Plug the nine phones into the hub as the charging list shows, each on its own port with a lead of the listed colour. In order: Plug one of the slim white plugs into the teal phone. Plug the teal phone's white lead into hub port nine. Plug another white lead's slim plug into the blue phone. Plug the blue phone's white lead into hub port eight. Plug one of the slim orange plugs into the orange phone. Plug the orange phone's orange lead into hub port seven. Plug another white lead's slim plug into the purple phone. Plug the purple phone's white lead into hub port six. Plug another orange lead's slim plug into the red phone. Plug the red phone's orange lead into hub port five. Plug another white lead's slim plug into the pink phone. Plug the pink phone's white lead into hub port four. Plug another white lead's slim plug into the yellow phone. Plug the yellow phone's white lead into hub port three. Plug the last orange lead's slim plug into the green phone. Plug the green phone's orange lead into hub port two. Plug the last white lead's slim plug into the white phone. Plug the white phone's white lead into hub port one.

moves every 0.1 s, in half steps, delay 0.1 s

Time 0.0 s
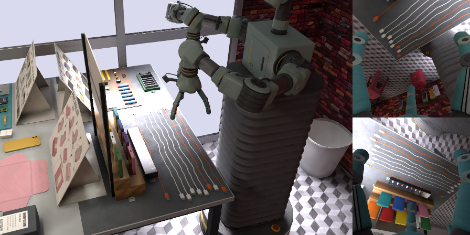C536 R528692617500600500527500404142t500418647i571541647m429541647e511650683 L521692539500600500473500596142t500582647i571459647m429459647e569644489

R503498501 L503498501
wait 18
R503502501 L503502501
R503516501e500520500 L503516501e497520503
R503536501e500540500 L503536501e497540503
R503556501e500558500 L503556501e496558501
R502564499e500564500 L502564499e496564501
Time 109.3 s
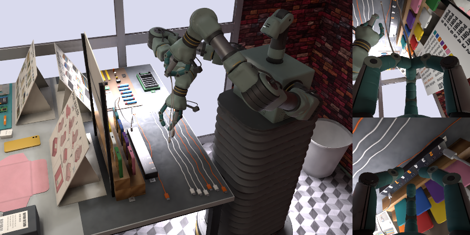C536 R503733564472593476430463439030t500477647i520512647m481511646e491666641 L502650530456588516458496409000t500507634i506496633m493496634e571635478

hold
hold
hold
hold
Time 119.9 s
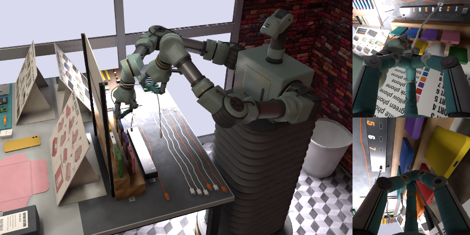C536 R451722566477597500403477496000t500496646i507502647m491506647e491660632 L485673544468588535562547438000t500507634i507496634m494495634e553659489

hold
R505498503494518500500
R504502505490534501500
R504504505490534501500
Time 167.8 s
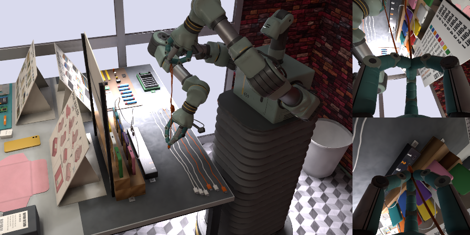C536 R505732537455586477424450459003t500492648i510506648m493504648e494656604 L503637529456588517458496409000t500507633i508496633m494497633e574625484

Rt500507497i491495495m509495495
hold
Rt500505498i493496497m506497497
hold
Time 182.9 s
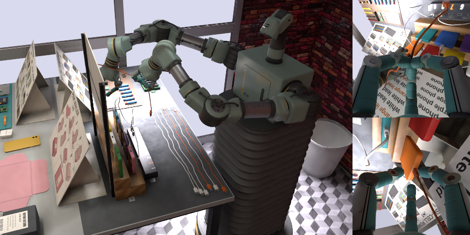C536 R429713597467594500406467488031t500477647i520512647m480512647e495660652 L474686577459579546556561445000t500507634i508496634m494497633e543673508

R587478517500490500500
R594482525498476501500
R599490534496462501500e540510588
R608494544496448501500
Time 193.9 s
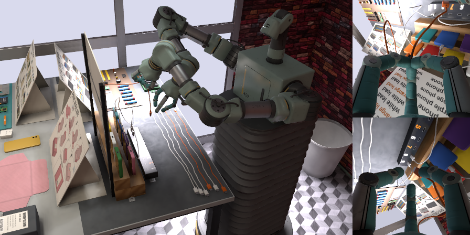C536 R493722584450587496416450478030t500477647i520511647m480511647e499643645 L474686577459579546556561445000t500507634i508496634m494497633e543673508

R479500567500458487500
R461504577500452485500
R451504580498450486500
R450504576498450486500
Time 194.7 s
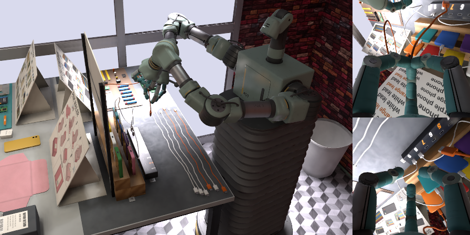C536 R483724604470592477428462443030t500477647i520511647m480511647e514666687 L474686577459579546556561445000t500507634i508496634m494497633e543673508

hold
hold
hold
hold
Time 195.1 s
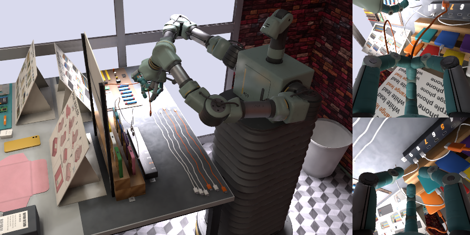C536 R481724606472593476430463440030t500477647i520511647m480511647e515668688 L474686577459579546556561445000t500507634i508496634m494497633e543673508

hold
R506498494500502500500
R510496486500506500500
R519496473502512499500
R527494458501520497500
R538492440503528497500
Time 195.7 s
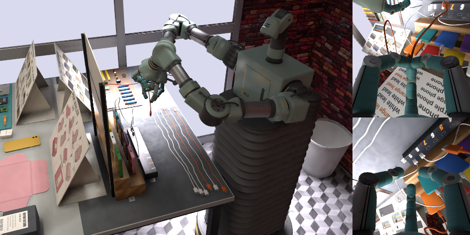C536 R483724603471593478426463443030t500477647i520511647m480511647e512665685 L474686577459579546556561445000t500507634i508496634m494497633e543673508

R547492423503536497500
R552492411503542495500
R548492406503544497500
R527494416502538506500
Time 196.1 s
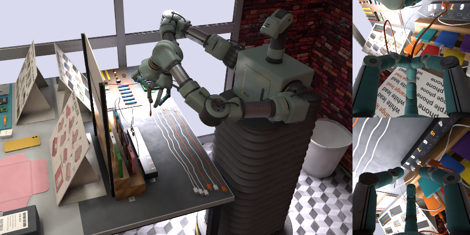C536 R490723590469594486415466459030t500477647i520511647m480511647e503654667 L474686577459579546556561445000t500507634i508496634m494497633e543673508

R498498432501526518500
R475500451500514527500
R463502468500504527500
R464500480501500523500
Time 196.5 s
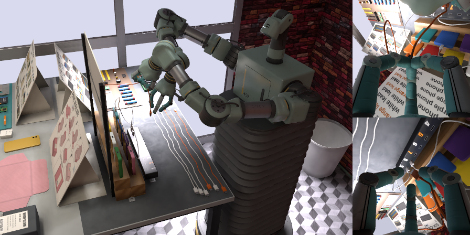C536 R487723581458590491415457469030t500477647i520511647m480511647e498649652 L474686577459579546556561445000t500507634i508496634m494497633e543673508

R473500487501500516500
hold
hold
hold
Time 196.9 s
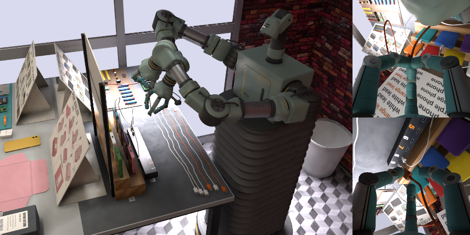C536 R483724580452587491418451469030t500477647i520511647m480511647e497649649 L474686577459579546556561445000t500507634i508496634m494497633e543673508

hold
hold
R501498502
R497498503t500504500i496498500m504498500
Rt500505500i495497500
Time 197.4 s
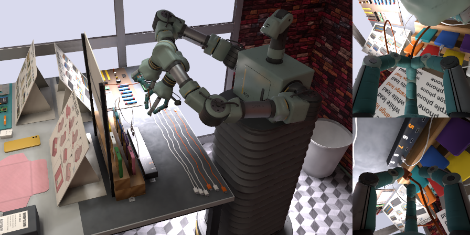C536 R483724580451587491419451469029t500478647i520511647m481511647e497649650 L474686577459579546556561445000t500507634i508496634m494497633e543673508

Rt500505500i495497500m504498500
Rt500505500i495497500m504497500
Rt500505500i495497500m504497500
Rt500505500i495497500m504497500
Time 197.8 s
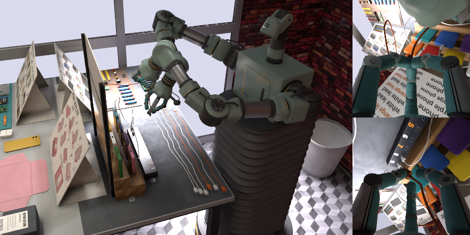C536 R483724580451587491419451469017t500484647i514508647m485508647e497650650 L474686577459579546556561445000t500507634i508496634m494497633e543673508

Rt500505500i495497500m505498500
Rt500505500i495497500m505498500
Rt500505500i494497500m505497500
Rt500506500i494497499m505497500
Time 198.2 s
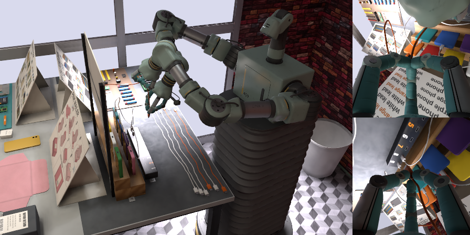C536 R483724580451587491419451469006t500490647i509505648m490506647e497650650 L474686577459579546556561445000t500507634i508496634m494497633e543673508

Rt500506500i498499499m501499500
Rt500503498i494497497m505497497
Rt500506497i490494495m509495495
hold
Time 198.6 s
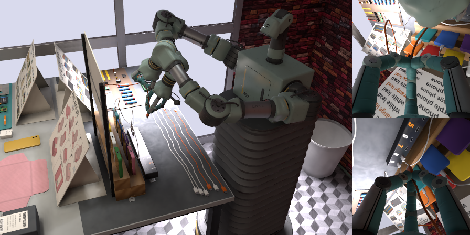C536 R483724580451587491419451469002t500493647i508504648m491505648e497650650 L474686577459579546556561445000t500507634i508496634m494497633e543673508

Rt500506497
Ri490495495
hold
hold
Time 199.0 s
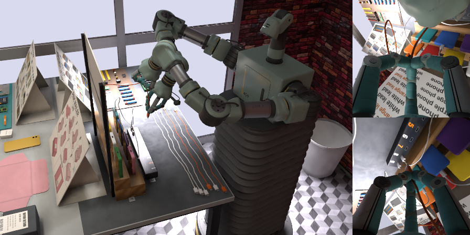C536 R483724580451587491419451469001t500493647i507504648m490505648e497650650 L474686577459579546556561445000t500507634i508496634m494497633e543673508

R504496501496500499500t500508496i487493493m513493493 L504498499
R503496501491500499500t500509496i487493492m514493493 L504502499
R503494501482500495500t500509495m514493492 L504506499
R503492501472500490500i486493492 L504510501
R503490503460500485500 L504512499
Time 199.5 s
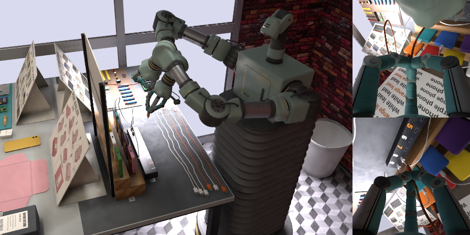C536 R483723580452587487418451471001t500493647i507503648m491505648e498651653 L474687577459579546556561445000t500507634i508496634m494497633e543673508

R502490506451498484500 L504514499t500494496i492504494m507504494
R502488506446498481500 L504512499t500502500i499500499m500499499
R502488506444500482500 L504508499t500518505i514491505m484491505
R501488504449500482500 Lt500530508i525485507m474484507
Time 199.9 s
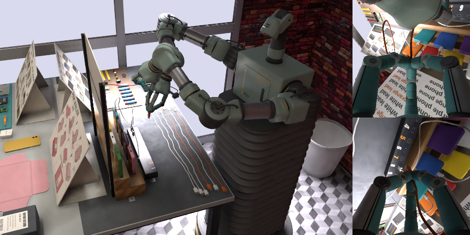C536 R483722580461585463413453484000t500493647i507503648m491505648e504663673 L474689577459579546556561445000t500508634i508496634m494497633e543676507

R501488502456500486500 Lt500524506i524486507m475485507
R501490502467500489500 Lt500515501i516491503
R501492502477500493500 Lt500506500
R502494499486500496500
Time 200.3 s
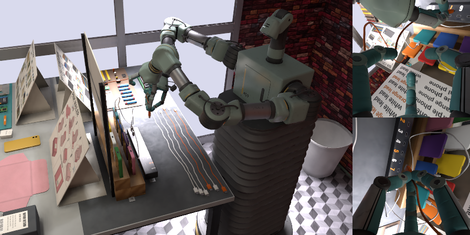C536 R483721580467578446410457493000t500493647i507503648m491505648e509669681 L474690577459579546556561445055t500535641i531482641m469482641e543676507

R502496499 Lt500501500
L506492494498502501500t500502500m499500500
L509488489494502502500
L516476478488504502500
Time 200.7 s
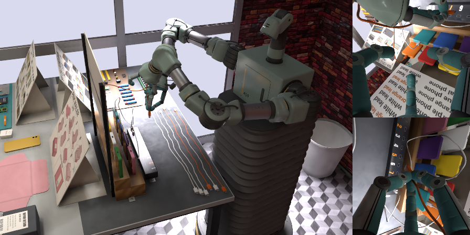C536 R483721580469575441409459496000t500493647i507503648m491505648e510671684 L474690577459579546556561444061t500538641i534481641m467481641e543676507

L522468470484506501500
L526460463479508500500
R504498499 L527458458477510499500
R499502498502500499500 L528456456475510499500
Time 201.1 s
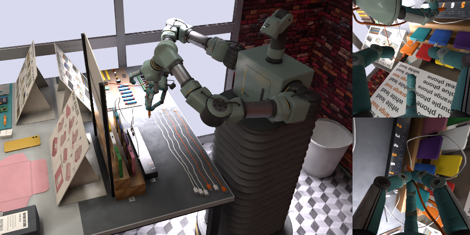C536 R482721580469575441409459496000t500493647i507503648m491505648e511671684 L477685572460583540554556437062t500539641i534481641m466481641e545668504

R496510499505500496500 L528456454475510499500
R487524498514498490500 L530456455475510499500
R478538496521496485500e471482459 L530456455475510499500
R466556492531496478500 L530456455475508499500
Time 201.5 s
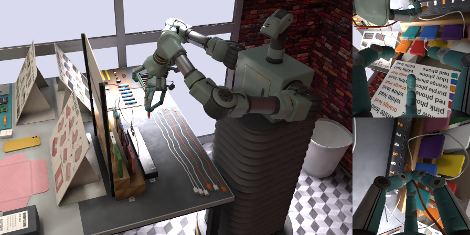C536 R481722580470577443408461495000t500493647i507503648m491505648e510671683 L480680566462587532551548428062t500539641i534481641m466481641e547660503

R455568491539496477500 L528456454475508499500
R448576487549498489500 L528456456475508499500
R445578486556500504500 L527458458477508499500
R449570484557500514500 L523466466481508500500
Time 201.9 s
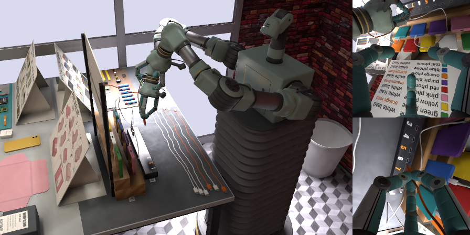C536 R474735579481590462405473485000t500493647i507503648m491505648e499666666 L484673558464591520546536419062t500539641i534481641m466481641e551648501

R456562486553500517500 L520474475485506498500
R467554489540500515500 L514484485
R477550493526500511500
R489544497
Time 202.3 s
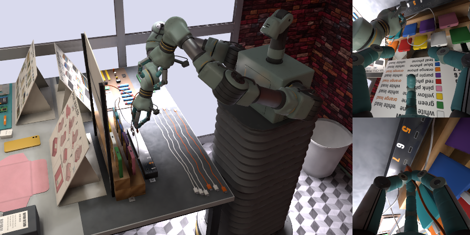C536 R466746578473596487407471478000t500493647i507503648m491505648e493665650 L487669553465593514544529415062t500539641i534481641m466481641e553643501

R496536499
hold
R504510499
hold
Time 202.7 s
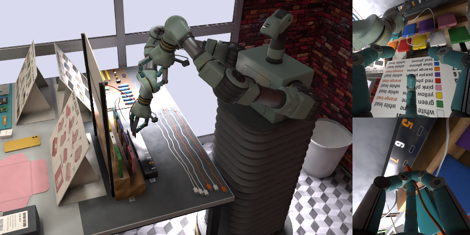C536 R465751578472596491407471476000t500493647i507503648m491505648e492667647 L487669553465593513544529415062t500539641i534481641m466481641e553643501

R504498499
hold
hold
hold
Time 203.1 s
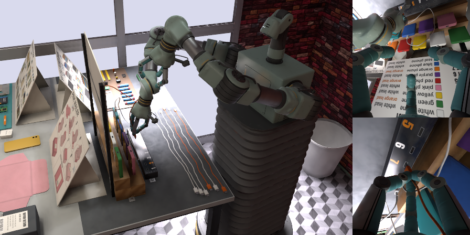C536 R465752578472595491407470476000t500493647i507503648m491505648e492668647 L487669553465593513544529415062t500539641i534481641m466481641e553643501

hold
R504500499499506504500
R504502499498510507500
R506506498498510507500
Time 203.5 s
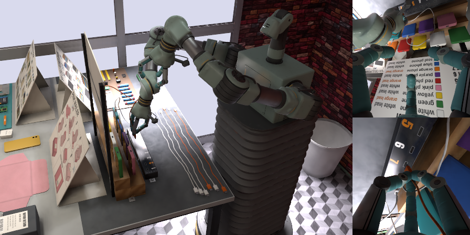C536 R465752578471595491407469478000t500493647i507503648m491505648e492668647 L487669553465593513544529415062t500539641i534481641m466481641e553643501

R504506499
R503508501
R501510502
R501510502
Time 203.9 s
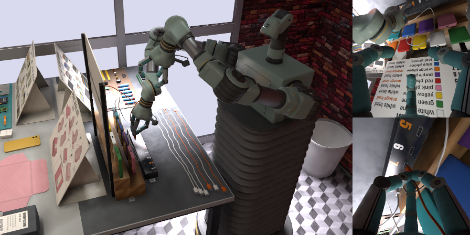C536 R465753578468594491408467481000t500493647i507503648m491505648e492668647 L487669553465593513544529415062t500539641i534481641m466481641e553643501

R503508501
hold
hold
L502498499
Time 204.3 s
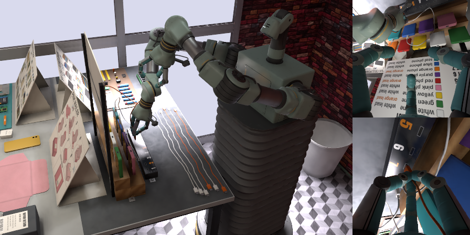C536 R465754578468594491408467481000t500494646i507503648m491505648e492669647 L487669553465593513544529415062t500539641i534481641m466481641e553643501

R502502499500500500500
hold
hold
R504510501
R507516502
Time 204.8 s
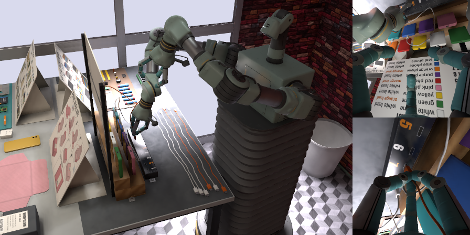C536 R465754578468594491408467481000t500494646i507503648m491505648e492669647 L487669553465593513544529415062t500539641i534481641m466481641e553643501

R509522503
R509524503
R509526503
R508526504
